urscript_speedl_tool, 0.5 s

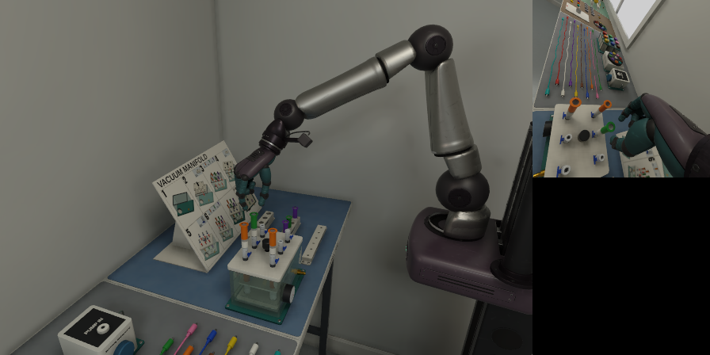R -37 395 771, -2 100 -3, -84 -4 -54, 18, tips 15 24 125, 15 70 126, 6 44 71, -10 40 63, -21 39 58. Base. Camera 643, 0 39 92, 100 1 0

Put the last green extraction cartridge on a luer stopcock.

speedl(in_tool([-0.132, -0.167, 0.041, 0.02, -0.02, 0.18]), a=5)
rq_move(208)
set_thumb([0.000, 0.000, 0.000])
set_index([0.000, 0.000, 0.000])
set_middle([0.000, -0.001, 0.003])
set_ring([0.000, -0.001, 0.005])
set_little([0.000, 0.000, 0.000])
set_base([0.000, 0.000, 0.000])
